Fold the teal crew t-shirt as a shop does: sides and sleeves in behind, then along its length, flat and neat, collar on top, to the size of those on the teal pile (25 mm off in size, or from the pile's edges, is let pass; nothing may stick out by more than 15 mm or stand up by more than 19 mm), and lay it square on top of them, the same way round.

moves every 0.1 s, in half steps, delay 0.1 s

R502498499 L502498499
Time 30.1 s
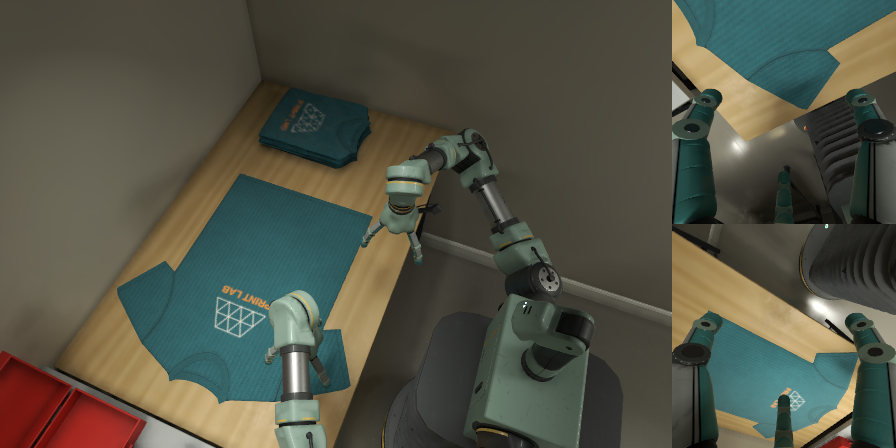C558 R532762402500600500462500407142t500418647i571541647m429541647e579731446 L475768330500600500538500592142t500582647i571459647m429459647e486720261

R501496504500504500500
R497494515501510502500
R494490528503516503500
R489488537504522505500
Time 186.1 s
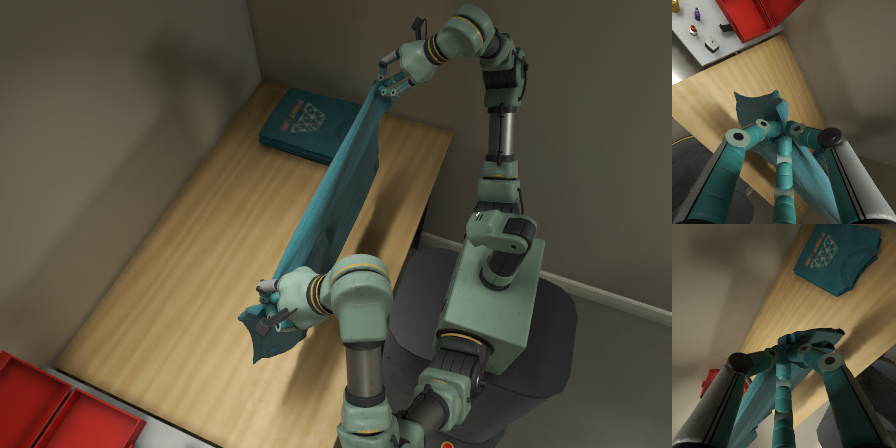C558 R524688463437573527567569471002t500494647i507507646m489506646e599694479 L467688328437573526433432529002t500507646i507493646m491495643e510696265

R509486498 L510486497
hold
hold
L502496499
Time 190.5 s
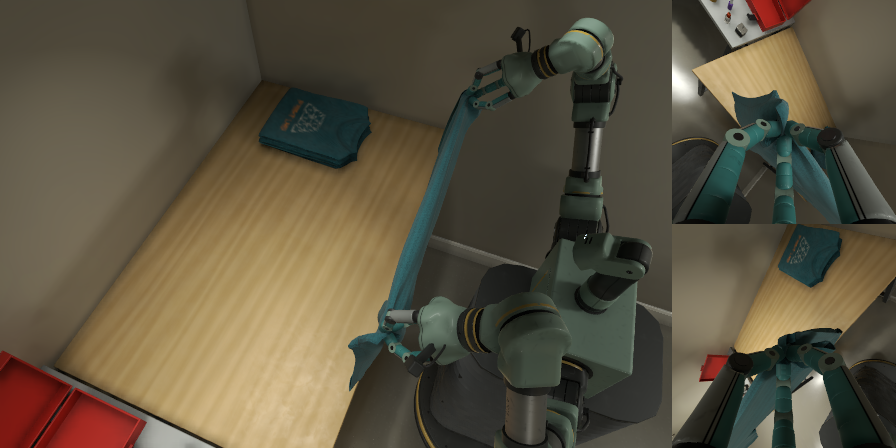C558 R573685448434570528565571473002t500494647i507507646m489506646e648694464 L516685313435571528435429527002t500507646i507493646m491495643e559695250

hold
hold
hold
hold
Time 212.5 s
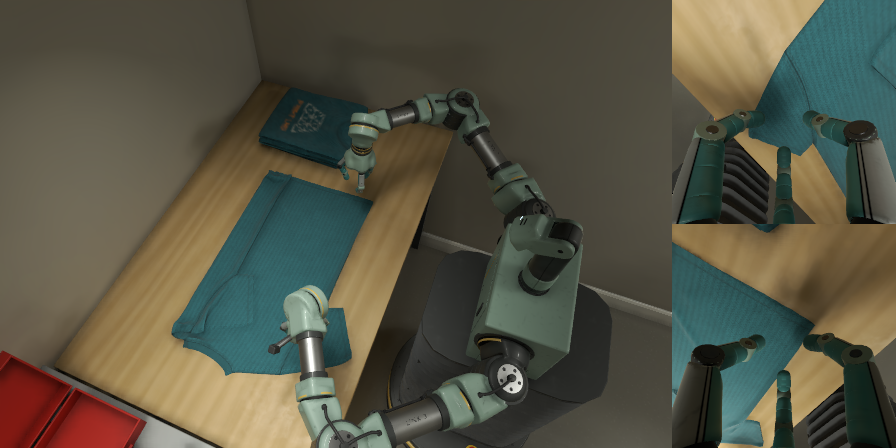C558 R511794475492600503592508461050t500467647i529517646m471516647e583739492 L476794347492600503408492539050t500533647i528483646m471483647e495740277

R544534485 L587534496
R538534487500500497500 L580534497
R532536489 L568536499
R529536492 L557536497
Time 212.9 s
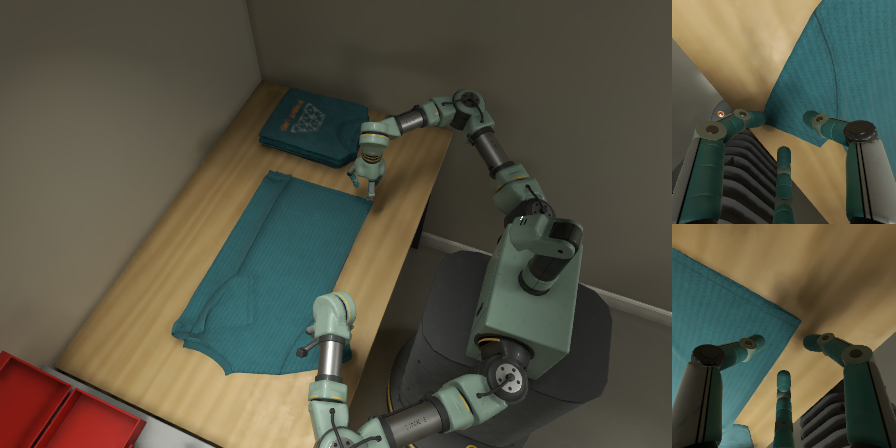C558 R519801472494600503592507461050t500467647i529517646m471516647e588742495 L490800346494600503408493539050t500533647i528483646m471483647e495744275

R523534494 L547536498499500498500
R519532495499500498500 L537534498
R512530496 L530532499499500498500
R509528498 L523528500500500497500
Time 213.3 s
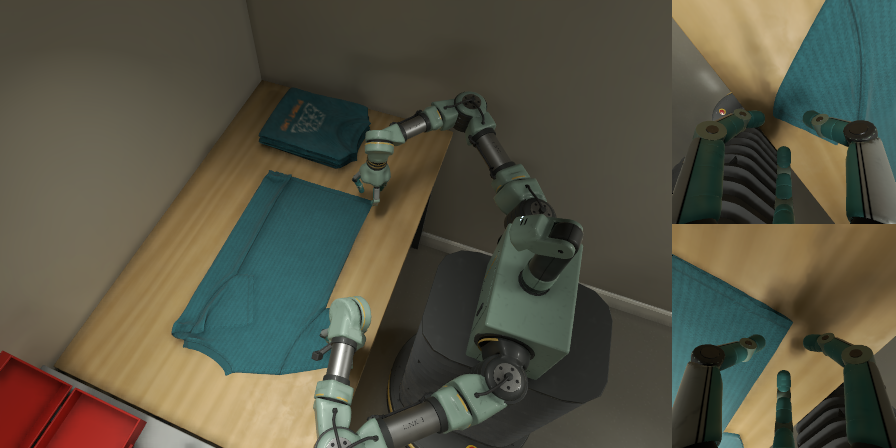C558 R522807471495600502592506461050t500467647i529517646m471516647e591746496 L498807346494600502408494539050t500533647i528483646m471483647e494748275

R506526498 L516524500
R504520499 L510520500
R503512497
L504506499
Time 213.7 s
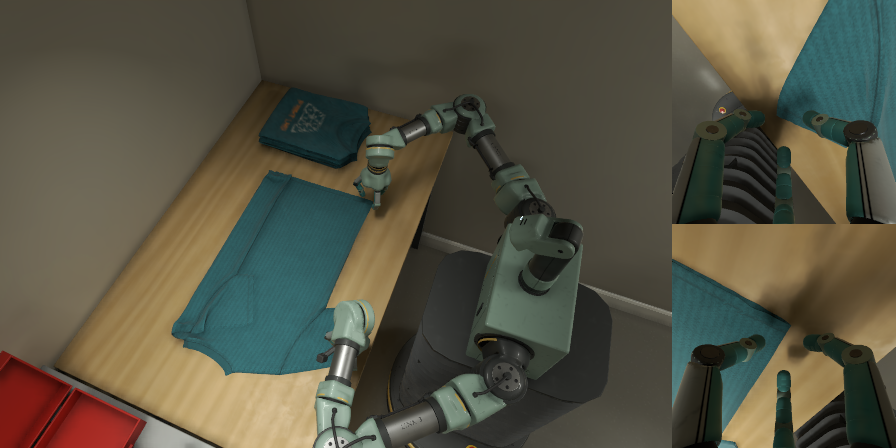C558 R523811471495600502592505461050t500467647i529517646m471516647e591748497 L500811346495600502408495539050t500533647i528483646m471483647e493751276

R502500499
hold
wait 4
L499498498
hold
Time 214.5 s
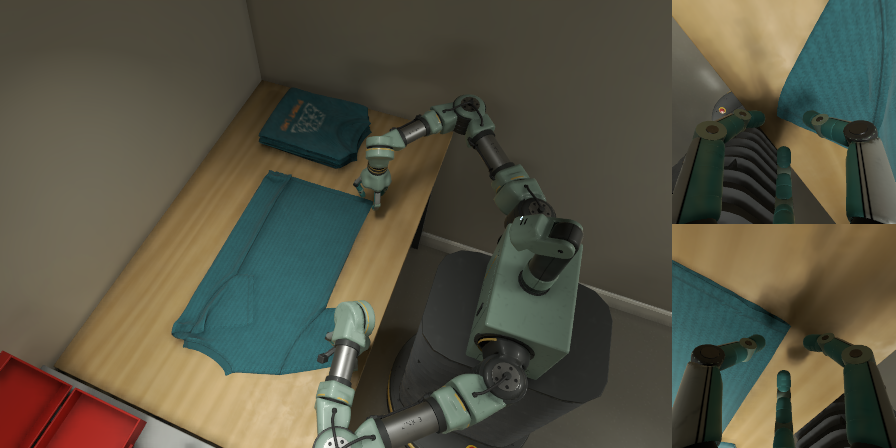C558 R523812471495600502592505461050t500467647i529517646m471516647e591749497 L501812346495600502408495539050t500533647i528483646m471483647e493751276

hold
hold
R499506498 L502508499
R497518497 L504518499
R495530497 L504530499
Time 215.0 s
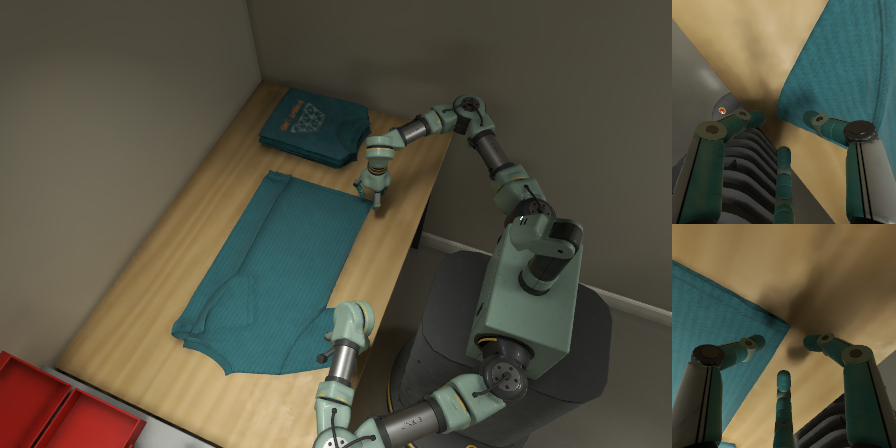C558 R523812471495600502592505461050t500467647i529517646m471516647e591749497 L500812346495600502408495539050t500533647i528483646m471483647e493752276

R495536497 L506536501
R495536497 L504536499
R497530497 L504532499
R499518498 L504518499
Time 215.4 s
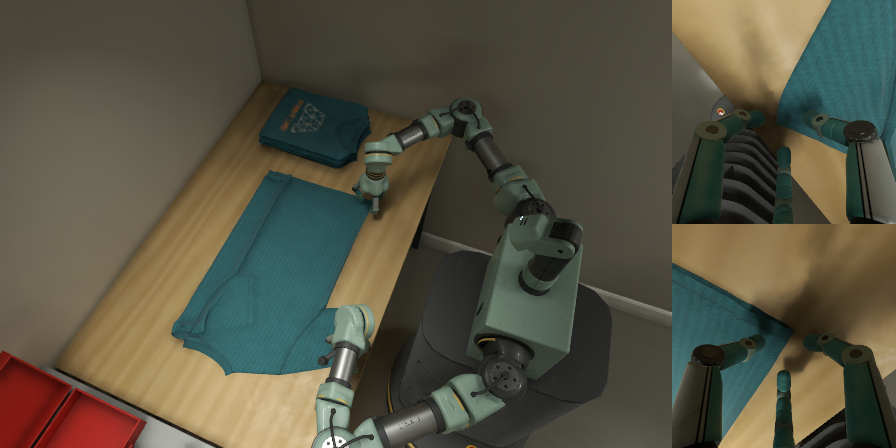C558 R522818471495600502592505461050t500467647i529517646m471516647e590752497 L501818346495600502408495539050t500533647i528483646m471483647e493755276

R502508499500500500500
R502500499
L502498499
hold
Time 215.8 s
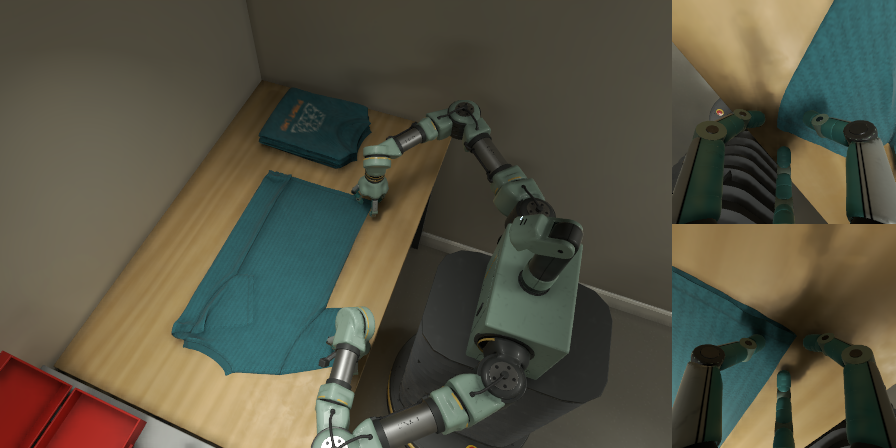C558 R521821471495600502592505461050t500467647i529517646m471516647e589754496 L501821347495600502408495539050t500533647i528483646m471483647e493757276

hold
R502500499 L502500499
R502502499 L502502499
R502504499 L502504499
R502506499 L502506499
R502506499 L502506499
R502506499 L502504499
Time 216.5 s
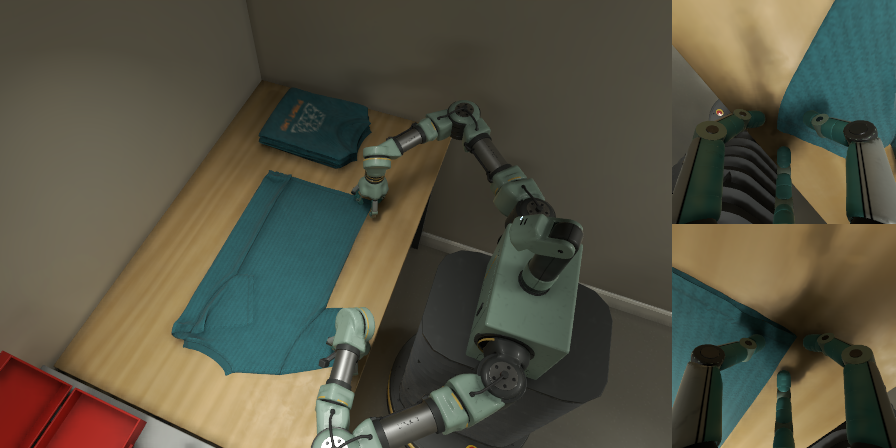C558 R521822471495600502592505461050t500467647i529517646m471516647e589754496 L501822346495600502408495539050t500533647i528483646m471483647e493758276

R502506499 L500504500
L500504500
R502504499
Ri499500501
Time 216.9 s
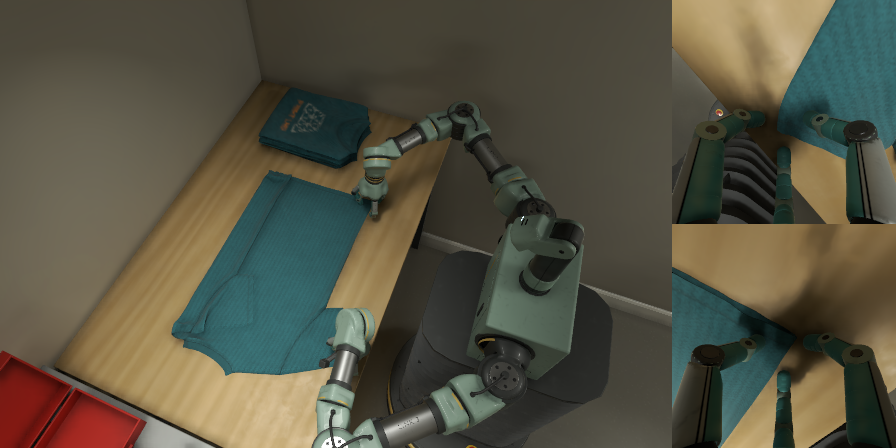C558 R521822471495600502592505461050t500467647i529517646m471516646e589754496 L501822346495600502408495539050t500533647i529483646m471483646e493758276

hold
Li500501501
Rm500501501
Lm500501501
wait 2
Rt500505500i496497500m504498500 Lt500495500i496503500m504503500
R502504499 Lm505503500
Rt500505500m505497500 L502502499t500495500
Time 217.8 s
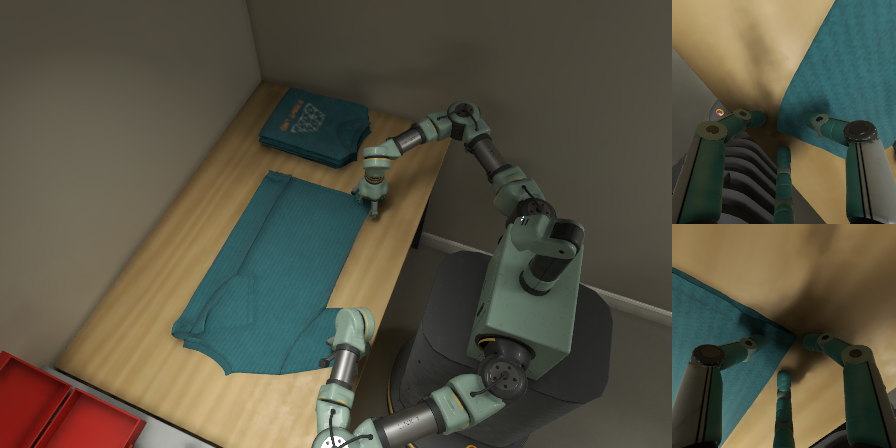C558 R521822471495600502592505461049t500468647i529517647m472516647e589754496 L501822347496600502408495539049t500532647i529483647m471483647e493758276

Rt500505500i496498500m504497500 Lt500495500i496503500m505503500
Rt500505500i496498500m504497500 Lt500495500i496502500m504503500
R503502500t500505500i496498500m504497500 Lt500495500i496502500m504503500
R503502500t500505500i496498500m504497500 Lt500495500i496502500m504502500
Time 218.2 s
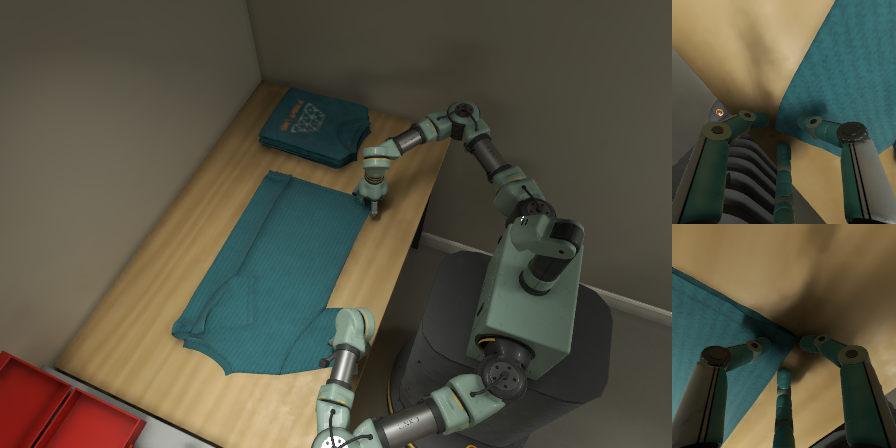C558 R521822471495600502592505461038t500475647i525514646m476514647e589754496 L501822347496600502408495539037t500525647i524486646m477487647e493758276

Rt500505500i496498500m504498500 Lt500495500i496502500m504502500
Rt500506500i496498500m504498500 Lt500495500i496502500m504502500
Rt500506500i496498500m504498500 Lt500495500i496502500m504502500
R504504499t500506499i496498500m504498500 Lt500495500i496502500m504502500
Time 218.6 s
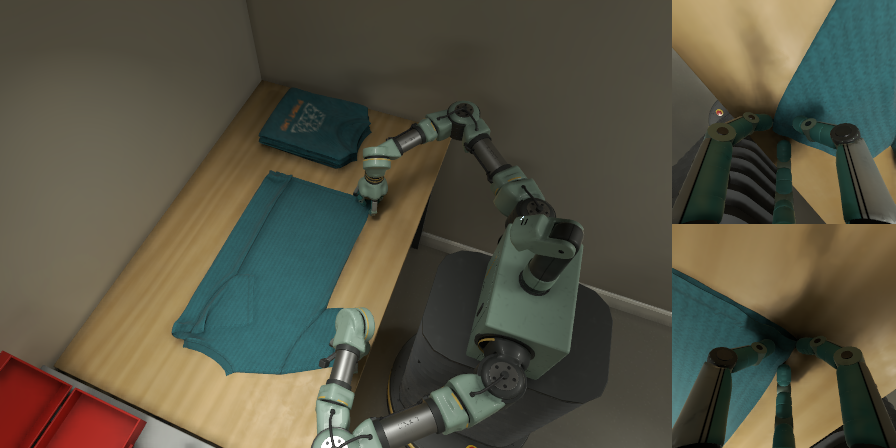C558 R521822471495600502592505461028t500480647i521512646m481511647e589754496 L501822347495600502408495539027t500519647i520488646m481489647e493758276

Rt500506499i496498500m504497500 L502502499t500495500i496502500m504502500
R504504499t500506500i496497500m504497500 Lt500494500i496502500m504502500
Ri496498500m504498500 Lt500494500i496503500m504503500
Rt500505500i496497500m505498500 Lt500494500i496503500m504503500
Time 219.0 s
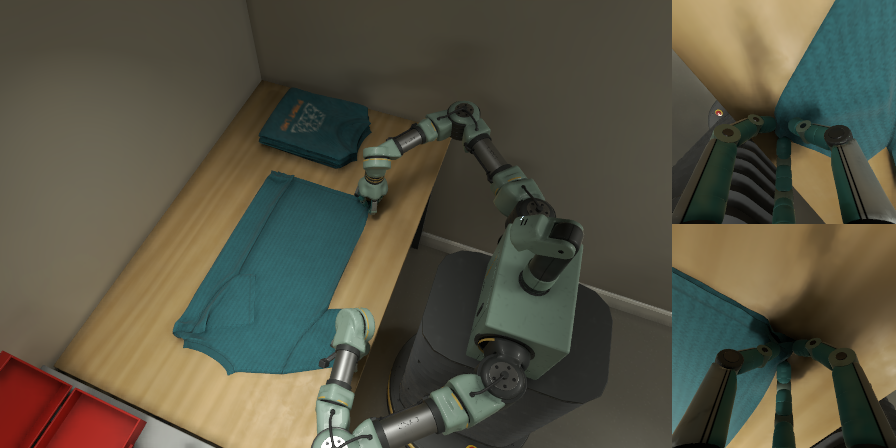C558 R521822471495600502592506461017t500487647i517510646m484509647e589754496 L501822347495600502408494539017t500514647i516491646m485491647e493758276

Rt500506500i496497500m505497500 L503504497t500494500i496503500m504503500
Rt500500499i496497500m505497500 L503504497t500498500i496502500m505503500
Ri495497500m505497500 Lt500501500i496502500m505503500
Rt500498499i495497499m506496499 Li495503500m506503500
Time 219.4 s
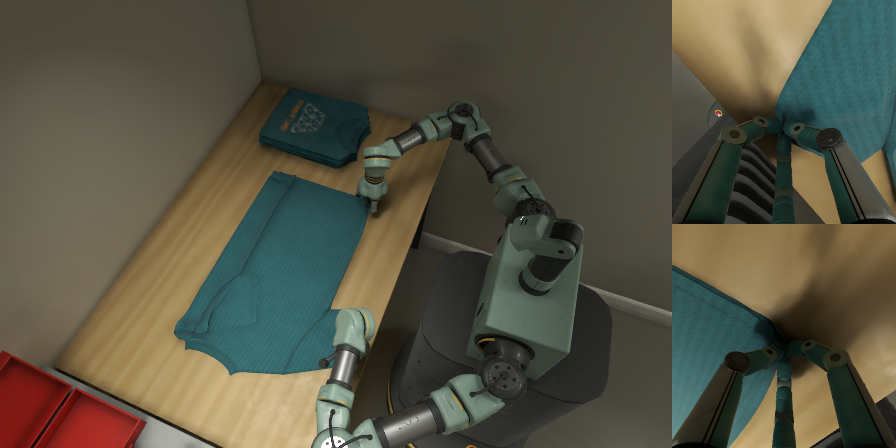C558 R521822471495600502592506461009t500491647i513507647m488507648e589754496 L501822347495600503408494539007t500508647i511494647m489494647e493758276

R503504500i494497499m506497499 L502504499m506503499
Ri495498499m506497499 Li494503500m507503499
Ri495498500m506497499 L500504497t500499499i493503499m507503499
Ri495497499m506497499 Li493504498m508504498
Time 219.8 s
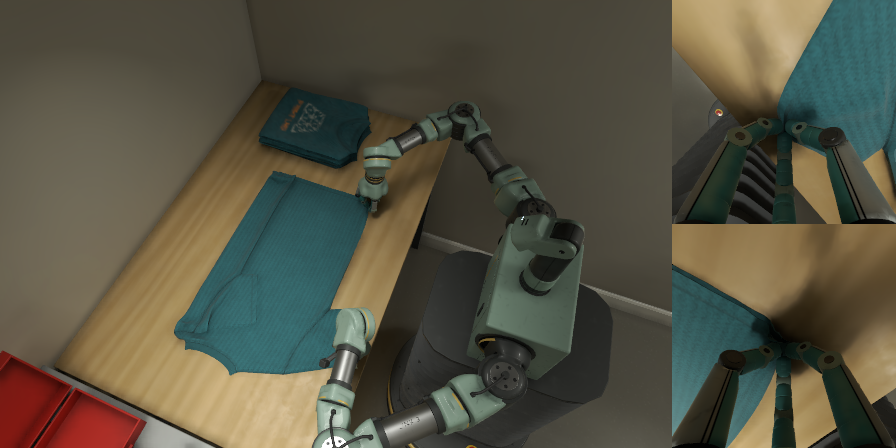C558 R521822471495600502592505461005t500488646i509505647m492504647e589754496 L501822347495600503408495539004t500510647i509496648m491496648e493758276

Ri494497499m506497499 L500504497t500497498i495502497m505502497
Rt500501500i498499499m507497499 L499504498t500486493i481510488m519510488
Rt500511495i484492490m516492490 Lt500475485i469516475m531516474
Rt500522487i471484477m528484476 Lt500469479i463520464m538520464
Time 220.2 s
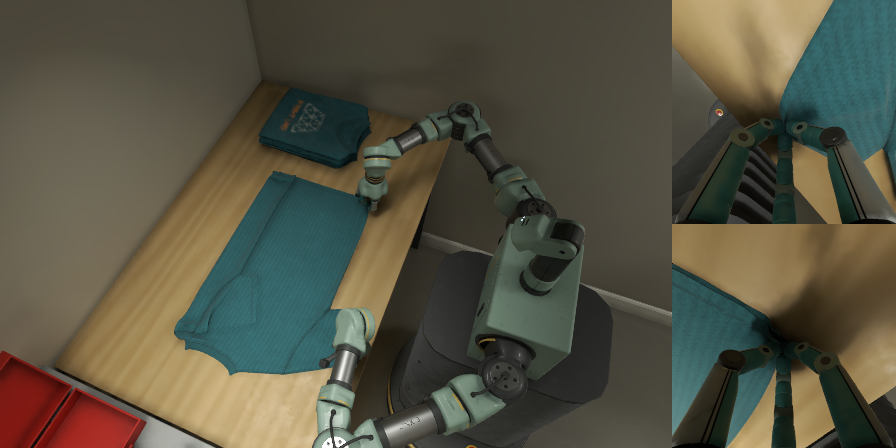C558 R521822470495600502592505461003t500487647i509504648m494503649e589754496 L501822346495600503408495539002t500510647i508497648m492497648e493758276

R501504502t500530479i462480464m536480463
Rt500528481m535482465
Ri463481466
Rt500524483i470481470m534484467
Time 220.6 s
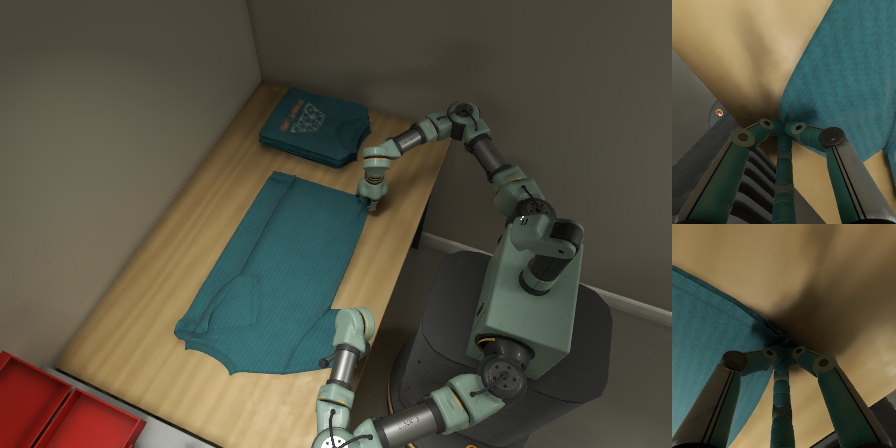C558 R521822471495600502592505461000t500492644i501503645m496498646e589754496 L501822347495600502408495539001t500509647i507497648m493497648e493758276

R502502499 L502504499
hold
R502504499
hold
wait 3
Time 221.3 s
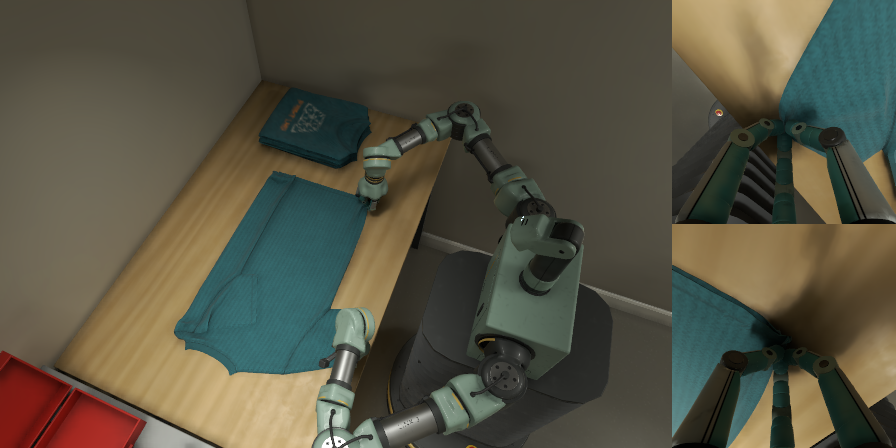C558 R521822471495600502592506461000t500492645i501505645m494499646e589754496 L501822347495600502408495539001t500510647i507497647m493497648e493758276

hold
hold
R503502497 L502502499
hold
L502504499
R502504499
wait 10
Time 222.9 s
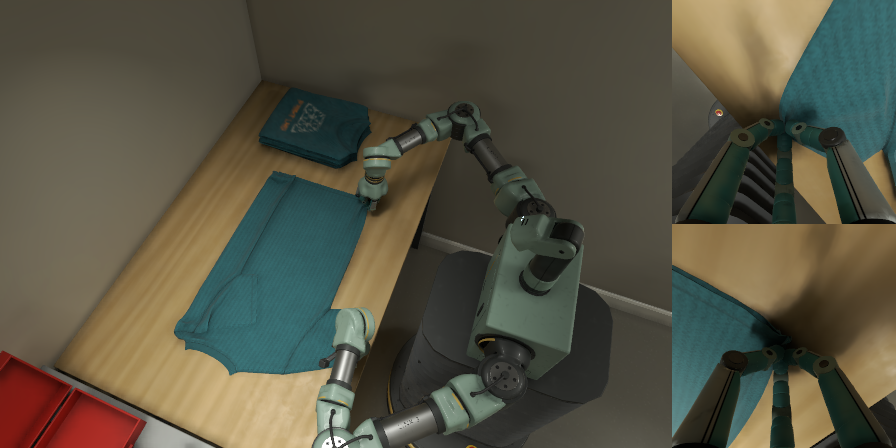C558 R521822471495600502592506461000t500492645i501505645m494499646e589754496 L501822347495600502408495539001t500510647i507497647m493497648e493758276

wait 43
R504500499 L503500497
R507494497 L505494496
R509490495 L509488495
R513484494 L513484494
R518480493 L516480492
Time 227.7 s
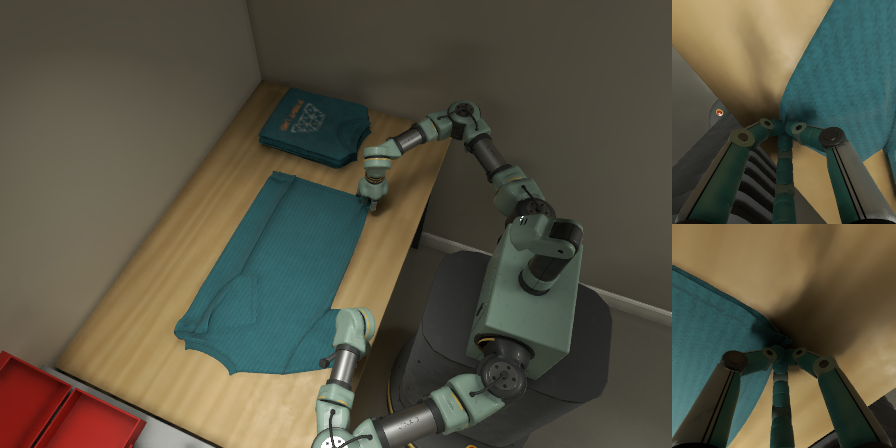C558 R522822471495600502592505461000t500492645i500505645m494498647e589754497 L501822346495600502408495539001t500510647i507497647m493497648e493758276

R521478491 L521478491498500501500
R524478488 L524478488
R527480489 L528480487
R530482486i472479470 L531484488499500498500
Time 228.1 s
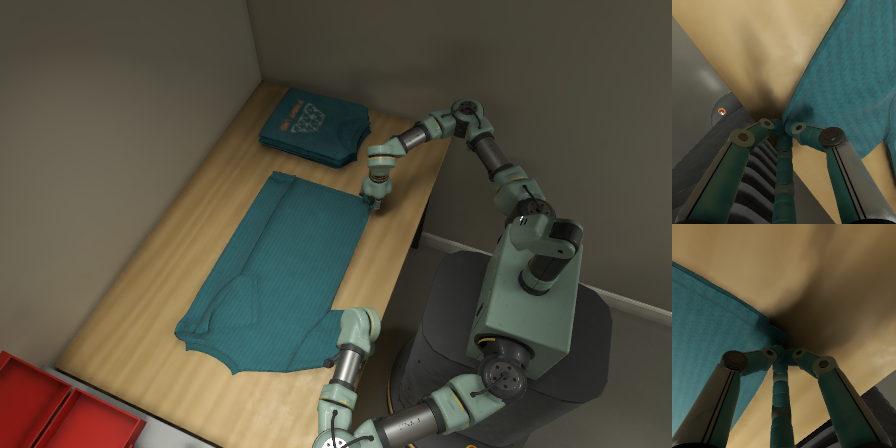C558 R525819470495600502592505461000t500492645i500505645m494498647e592753497 L504818345495600502408494539001t500510647i507497647m493497648e493756275

R533486486 L533486486
R533488486 L533488486
R533490486 L531488485
R530492486t500522485i474480473m534486469 L530490486
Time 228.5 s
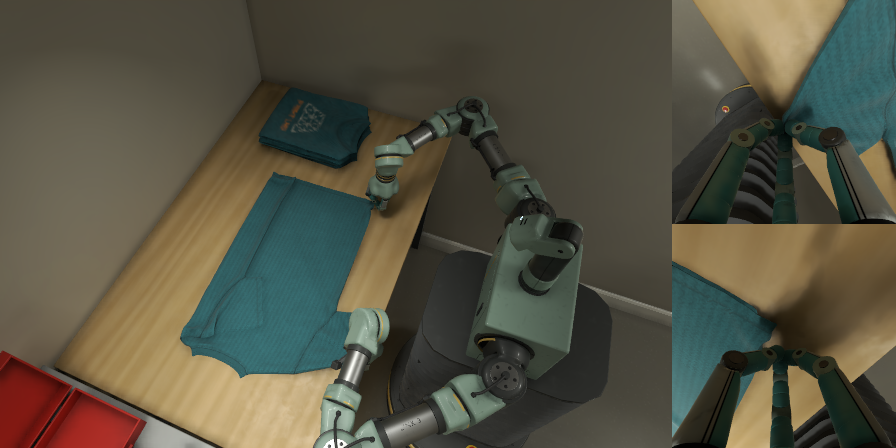C558 R530817468495600502592505461000t500492645i500505645m494498647e595752498 L509816343495600501408495539001t500510647i507497647m493497648e493755275

R526494487t500516489i481484481m528490478 L526494487
R516496492t500510494i488488489m520494486 L518496491
Rt500503497i496492495m512499493
Rt500498500i503496499m505503498
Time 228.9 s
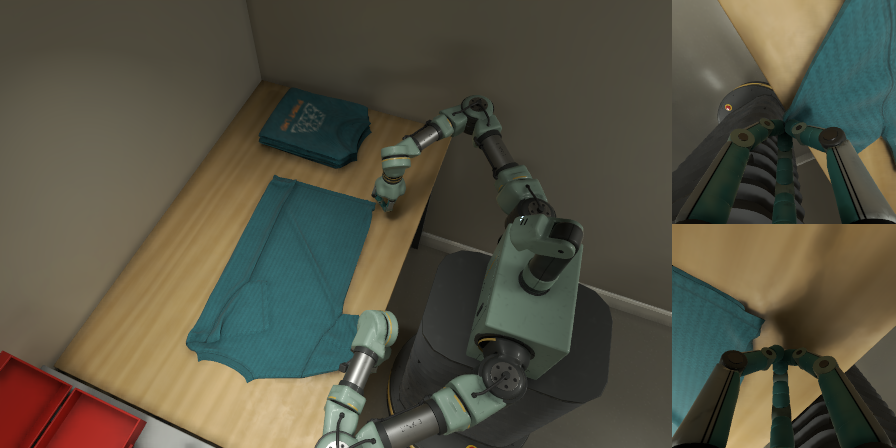C558 R534816466495600502592505461000t500491645i501505645m493499647e598752499 L514815341495600501408495539001t500510647i507497647m493497648e494755274

hold
Rt500497501i504498501m501505501
Rt500499501m500503500
Rt500499501
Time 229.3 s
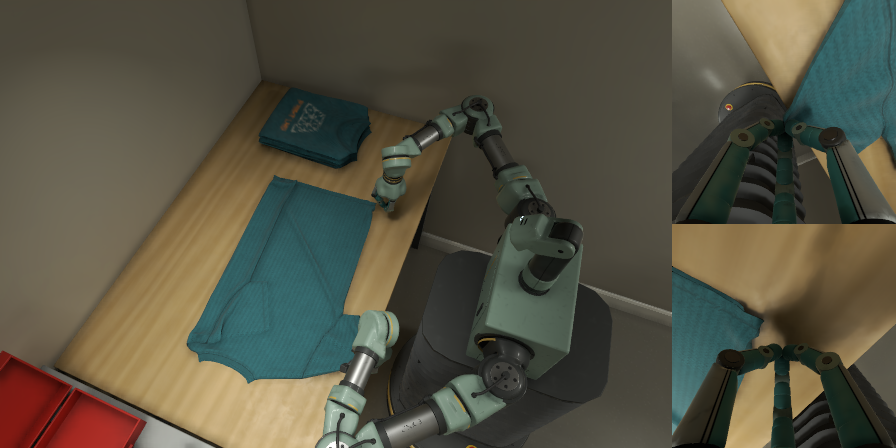C558 R534816466495600502592505461001t500488645i507503646m493502647e598752499 L514815341495600501408495539001t500510647i507497647m493497648e494755274

Rt500501501m501501500
Rt500502500
Rt500503500i499500500
Rt500503500i502502500
Rt500503501
Rt500504500m502500499
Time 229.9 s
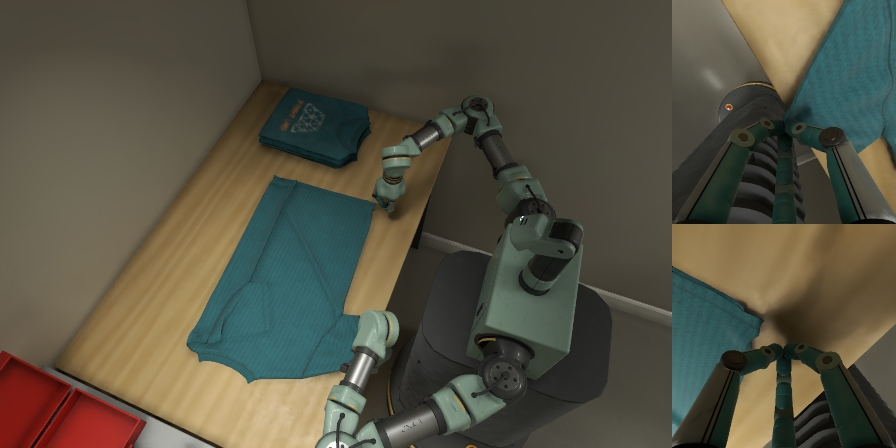C558 R534816466495600502592505461001t500490646i508504647m493504648e598752499 L514815341496600501408495539001t500510647i507497647m493497648e494755274

Rt500504500i502501500
Rt500507495i491495494m511494493
Rt500516490i479488485m521487484
Rt500508494i487493492m513491491
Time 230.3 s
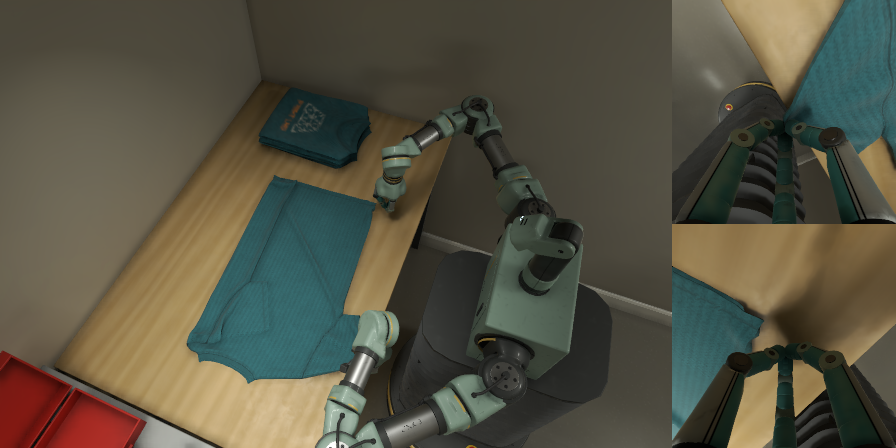C558 R534816466495600502592505461000t500494646i508504645m495505647e598752499 L514815341495600501408495539001t500510647i507497647m493497648e494755274

Rt500501499i497499499m503497498
Rt500500499i498500499
Rt500501499i498500499
hold
Rt500501501i500501502m500500501
Rt500502501i499501502
Rt500503500i498500501
Ri496498499m501499499
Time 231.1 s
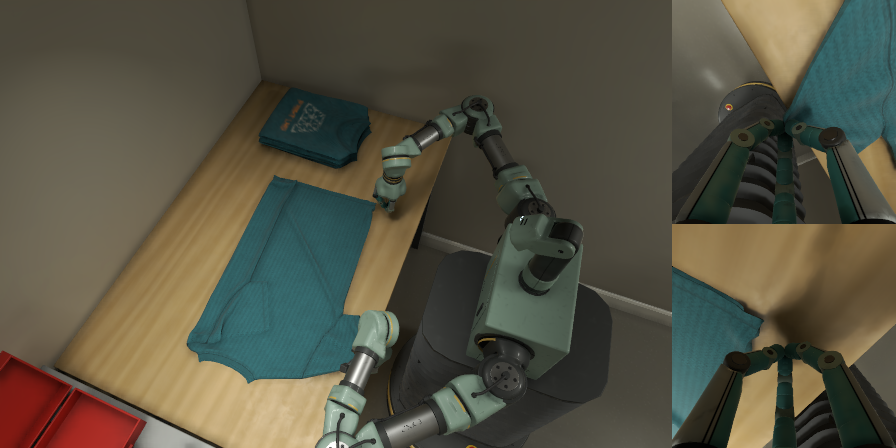C558 R534816466495600502592505461001t500492647i509505647m494505648e598752499 L514815341495600501408495539001t500510647i507497647m493497648e494755274

Rt500505497i493496496m507495495
Rt500504498i495497497m506496497
Rm505496497
hold
hold
hold
hold
hold
Rt500503498
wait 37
R493494501m504497497
R483492501500498497500t500495500i503503499m496502499
R471490503t500481500i514509500m483509500
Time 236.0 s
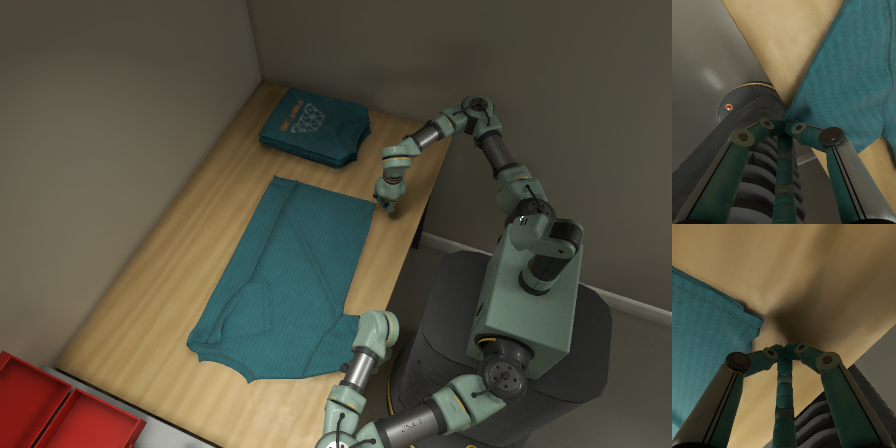C558 R534816466495600502592505461000t500493646i508504647m494505647e598752499 L514815341495600501408495539001t500510647i507497647m493497648e494755274

R468490502t500475500i521513500m476513500
R466492502t500479500
R468492502
R468496502500500500500
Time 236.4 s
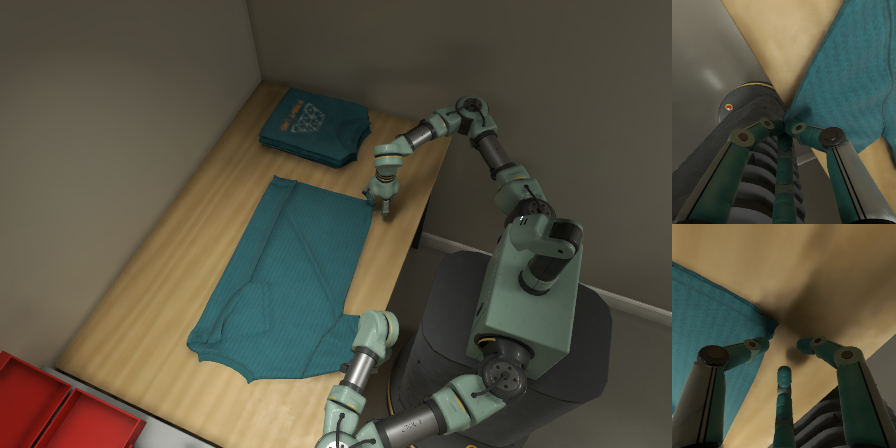C558 R529815466497600502592504462043t500469646i525514646m475515647e593751498 L514815341496600501408495539001t500510647i507497647m493497648e494755274

R473500501t500499500i502501500
R477504503499500498500
R481506502t500501500m501499500
R487508500
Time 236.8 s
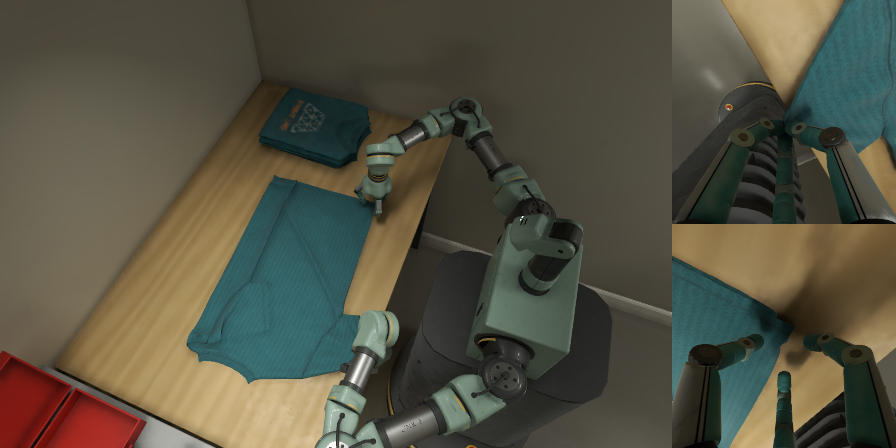C558 R524815467497600502592503462052t500465646i529517646m470518647e589751496 L514815341495600501408495539001t500510647i507497647m493497648e494755274

R492512499
R494514499499500498500
R497514500
R499514498
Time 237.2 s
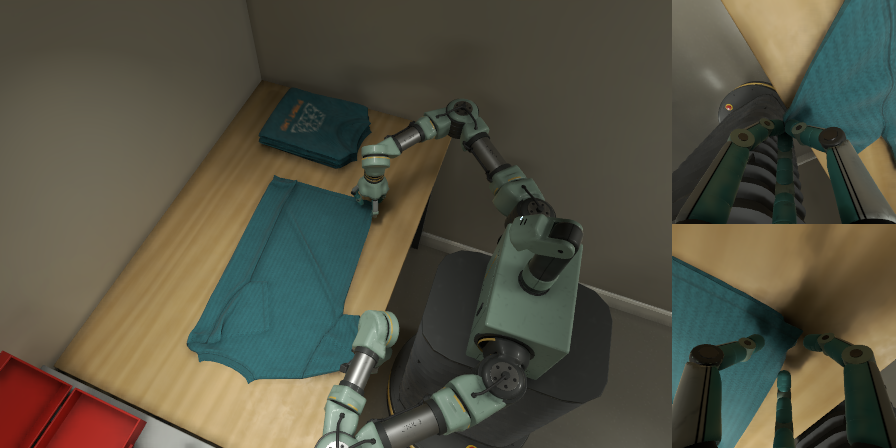C558 R521817467498600501592502462051t500466646i529517646m471517647e587752495 L514815341495600501408495539001t500510647i507497647m493497648e494754274

R502514499
R502512499
R502510499502500499500
hold
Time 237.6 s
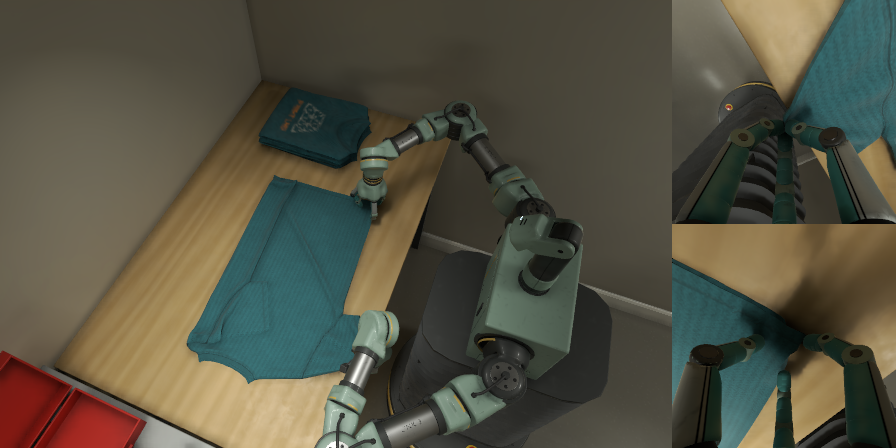C558 R521820467499600500592501462051t500466646i529517646m471517647e586753495 L514815341496600501408495539001t500510647i507497647m493497648e494755274

hold
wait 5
R502498499
R502502499
R502504499
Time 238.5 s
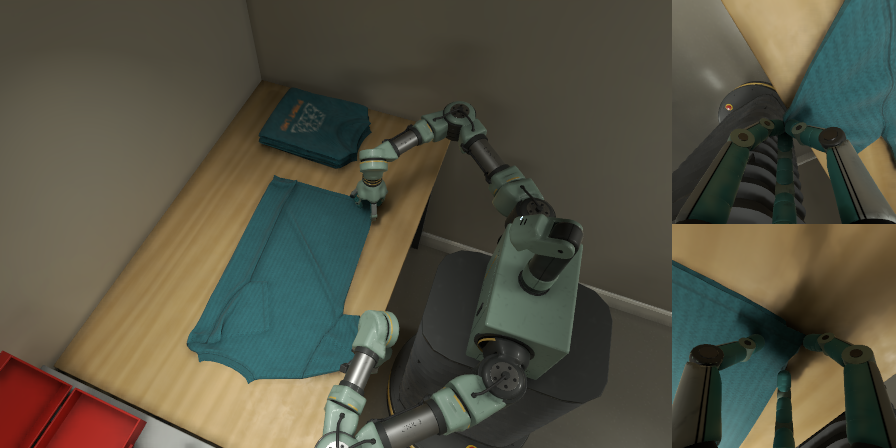C558 R521821467499600501592501462051t500466646i529517646m471517647e586754495 L514815341496600501408495539001t500510647i507497647m493497648e494755274

R502506499
R502506499
R502506499
R503506500m499500500
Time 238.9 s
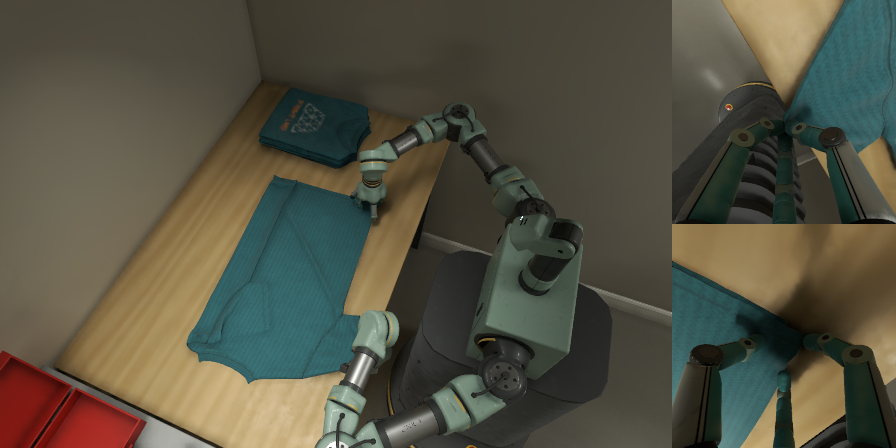C558 R521822467499600501592501462051t500466646i529517646m471517647e585754495 L514815341495600501408495539001t500510647i507497647m493497648e494754274

hold
R501504502t500499500
hold
hold
hold
Rt500499501m498500501
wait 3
Rt500504500i496498500m503498500
Rt500505500
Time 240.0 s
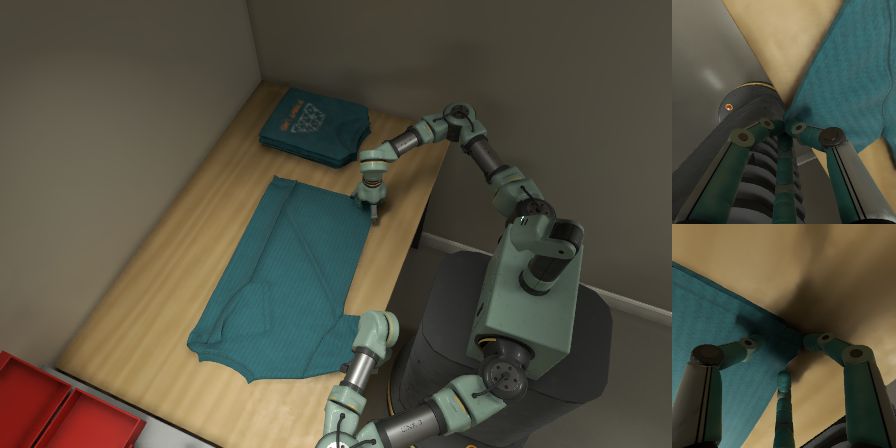C558 R521822467499600501592501462051t500467647i529517646m471517646e586754495 L514815341495600501408495539001t500509647i507497647m493497648e494755274

R503502500t500505500i496498500m503497500
Rt500505500i496498500m503498500
R504504499t500505500i496498500m503498500
Rt500505500i496498500m503498500
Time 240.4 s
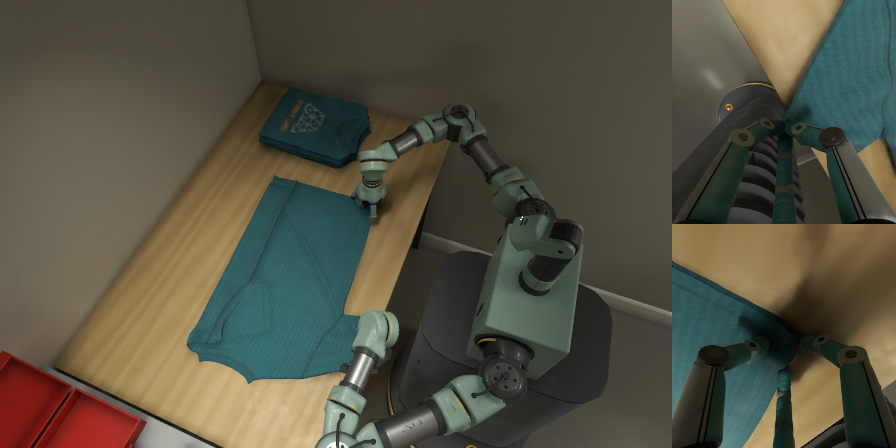C558 R521822467499600501592502462041t500473647i524514646m474515646e586754495 L514815341496600501408495539001t500509647i507497647m493497648e494755274

Rt500505500i496497500m503498500
Rt500505500i496497500m503498500
Rt500505500i496497500m503498500
Rt500505500i496498500m503498500
